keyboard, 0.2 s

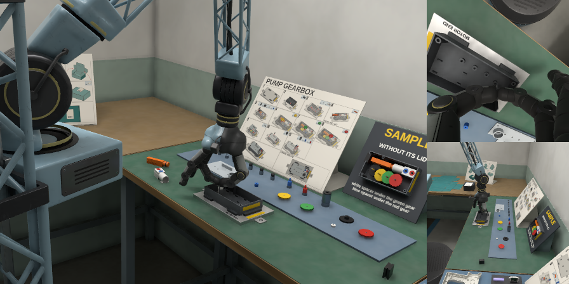R 46 531 1223, -6 100 3, -93 -6 36, 0, tips 0 -12 158, 30 95 176, 0 8 161, -30 99 175. Camera 579, 2 32 95, 100 -5 0

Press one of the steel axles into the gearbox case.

-
